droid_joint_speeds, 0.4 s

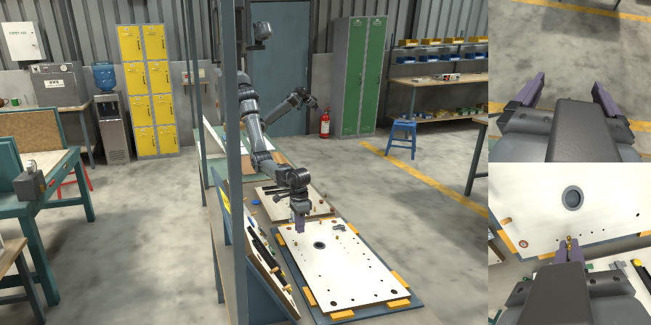R joints 7 31 82 74 -20 -99 -66, 142 -817 100, 1 -11 -99, 3 -99 11, 10. L joints 24 5 -3 108 10 -88 -8, 640 277 287, 69 7 -72, 2 -100 -7, 94. Torso joints 498. Base. Camera -220 -1851 821, 14 92 -37, 99 -16 -4

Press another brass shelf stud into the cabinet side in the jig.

[0.04, 0.65, -0.11, -1.17, 0.36, 0.30, 0.28, 1.00, 0.00, 0.00, 0.00, 0.00, 0.00, 0.00, 0.00, 0.00, 0.000, 0.000, 0.000, 0.000]
